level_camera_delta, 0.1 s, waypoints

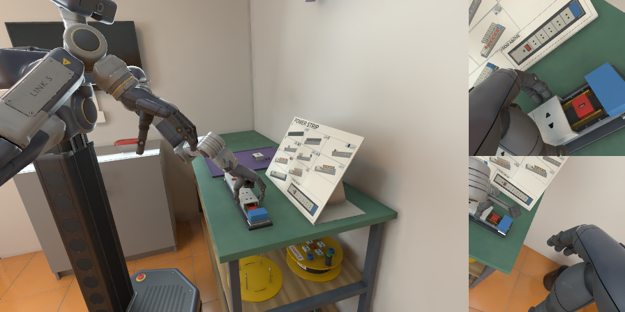R -164 141 503, 0 100 0, 98 0 18, 96, tips 15 -12 123, 21 106 124, 4 106 125, -13 107 122, -28 104 102. L 26 409 714, 0 100 -1, -96 0 -27, 68, tips 15 -5 124, 24 -87 126, 6 -88 125, -10 -40 62, -22 -39 55. Base. Camera 454, -2 33 95, 100 6 0

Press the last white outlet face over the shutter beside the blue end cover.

R500500500500501500500t500500500 L500489501500500500499t500500500i500500500m501500500r500500502l500501502 B500500500
